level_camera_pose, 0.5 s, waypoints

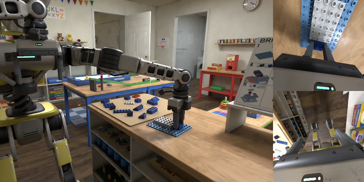R -312 95 579, 0 100 0, -78 0 -63, 110. L 184 316 718, 0 100 0, 71 0 70, 30. Base. Camera 1144, 0 23 97, 100 -1 0
R422524395500600500422500437110 L546579430500600500571500570030 B500500500

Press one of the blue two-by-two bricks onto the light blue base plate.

L546583430500600500571500571000
